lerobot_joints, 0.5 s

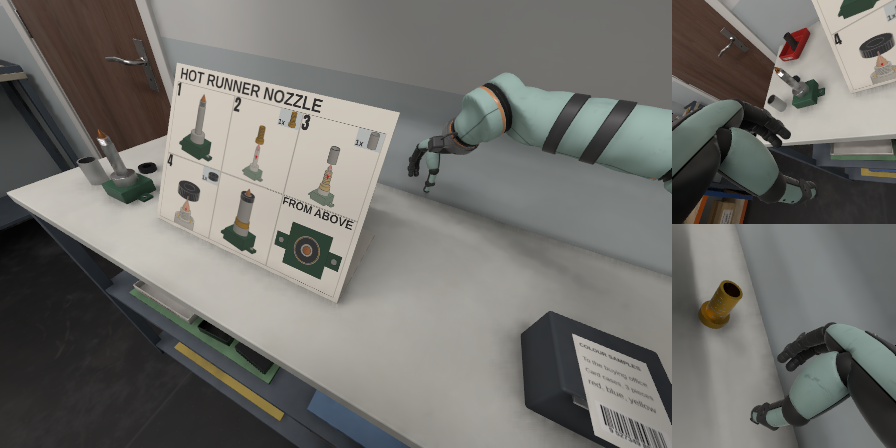R joints 120 82 -98 88 -108 65 -161, 663 -334 94, -1 0 -100, 100 -1 -1, 51, tips 13 7 105, 18 71 105, 3 71 105. L joints 90 90 -36 103 119 -106 70, 563 339 202, 0 0 -100, -100 0 0, 51, tips 13 -7 105, 18 -71 106, 3 -71 105. Torso joints 116. Base. Head -14 24. Camera 247 -23 373, 72 -22 -66, -23 -97 8
{"right_j1.pos": 120.1, "right_j2.pos": 82.1, "right_j3.pos": -97.8, "right_j4.pos": 88.4, "right_j5.pos": -108.4, "right_j6.pos": 64.6, "right_j7.pos": -161.0, "right_grip.pos": 64, "right_thumb_x.pos": 12.6, "right_thumb_y.pos": 7.4, "right_thumb_z.pos": 104.8, "right_index_x.pos": 17.7, "right_index_y.pos": 71.2, "right_index_z.pos": 105.5, "right_middle_x.pos": 3.4, "right_middle_y.pos": 71.2, "right_middle_z.pos": 105.3, "left_j1.pos": 89.7, "left_j2.pos": 90.5, "left_j3.pos": -36.4, "left_j4.pos": 103.0, "left_j5.pos": 118.6, "left_j6.pos": -106.1, "left_j7.pos": 70.0, "left_grip.pos": 63, "left_thumb_x.pos": 12.7, "left_thumb_y.pos": -7.1, "left_thumb_z.pos": 104.6, "left_index_x.pos": 17.7, "left_index_y.pos": -70.9, "left_index_z.pos": 105.7, "left_middle_x.pos": 3.2, "left_middle_y.pos": -70.7, "left_middle_z.pos": 105.3, "t1.pos": 116.5, "forward.pos": 0.0, "left.pos": 0.0, "turn_left.pos": 0.0, "pan.pos": -14.2, "tilt.pos": 24.1}

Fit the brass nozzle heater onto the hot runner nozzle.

{"right_j1.pos": 118.8, "right_j2.pos": 65.9, "right_j3.pos": -96.1, "right_j4.pos": 73.0, "right_j5.pos": -107.0, "right_j6.pos": 64.4, "right_j7.pos": -162.2, "right_grip.pos": 64, "right_thumb_x.pos": 12.7, "right_thumb_y.pos": 7.1, "right_thumb_z.pos": 104.8, "right_index_x.pos": 17.7, "right_index_y.pos": 71.7, "right_index_z.pos": 105.7, "right_middle_x.pos": 3.5, "right_middle_y.pos": 71.3, "right_middle_z.pos": 105.4, "left_j1.pos": 89.7, "left_j2.pos": 90.6, "left_j3.pos": -36.4, "left_j4.pos": 103.0, "left_j5.pos": 118.6, "left_j6.pos": -106.1, "left_j7.pos": 70.0, "left_grip.pos": 63, "left_thumb_x.pos": 12.8, "left_thumb_y.pos": -6.8, "left_thumb_z.pos": 104.6, "left_index_x.pos": 18.1, "left_index_y.pos": -71.0, "left_index_z.pos": 105.7, "left_middle_x.pos": 3.2, "left_middle_y.pos": -70.8, "left_middle_z.pos": 105.3, "t1.pos": 116.5, "forward.pos": -0.1, "left.pos": -0.1, "turn_left.pos": 0.0, "pan.pos": -14.2, "tilt.pos": 24.1}
